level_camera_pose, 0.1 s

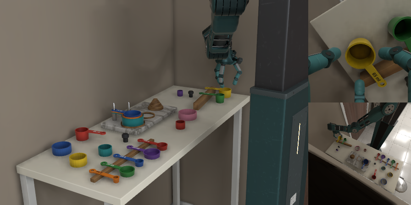R 318 521 1852, 0 100 0, -100 0 -2, 68, tips 0 -42 153, 37 21 153, -36 21 153. Base. Camera 590, -1 31 95, 100 3 0
R580630713500600500400500498068t500500500i500500500m500500500 B500500500

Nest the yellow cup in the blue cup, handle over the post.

R579634713500600500400500498065t500502500i499499500m502499500
